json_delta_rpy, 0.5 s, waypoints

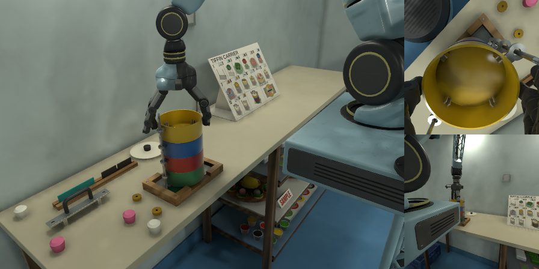R 545 156 210, -1 1 -100, 70 71 1, 130, tips 0 -79 176, 30 96 176, 0 74 178, -30 96 176. Base. Camera -72 759 592, 59 -67 -45, -76 -64 -4

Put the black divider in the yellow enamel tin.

{"arm": {"position": {"x": 0.2, "y": 0.1, "z": 0.1}, "grip": 1.00, "thumb": {"thumb_x": 0.0, "thumb_y": -11.7, "thumb_z": 0.0}, "index": {"index_x": 0.0, "index_y": 26.2, "index_z": -17.0}, "middle": {"middle_x": 0.0, "middle_y": 15.7, "middle_z": -0.2}, "ring": {"ring_x": 0.0, "ring_y": 25.8, "ring_z": -16.5}}}
